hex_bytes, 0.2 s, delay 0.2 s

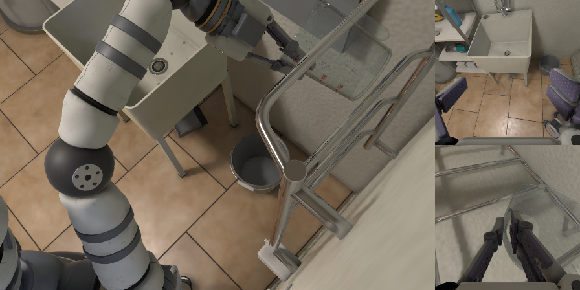R 74 508 340, 74 65 -16, 55 -45 70, 11. L -632 603 340, 36 65 67, 78 18 -60, 120. Camera 1773, -9 92 38, 99 10 0

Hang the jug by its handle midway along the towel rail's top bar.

7DB7FA84B81C84981AFFF800800800800800800000
